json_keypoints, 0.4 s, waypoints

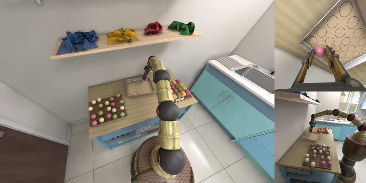R 866 -187 948, 16 17 -97, -69 73 1, 42. Base. Camera 56 166 1742, 60 -19 -77, -29 -96 0
{"arm": {"points": [847.5, -206.5, 1065.1, 887.8, -209.3, 947.9, 845.0, -163.9, 948.7]}, "base": [0.0, 0.0, 0.000]}

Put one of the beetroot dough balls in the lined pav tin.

{"arm": {"points": [856.7, -243.5, 1056.1, 897.8, -245.9, 939.1, 854.8, -201.0, 939.6]}}
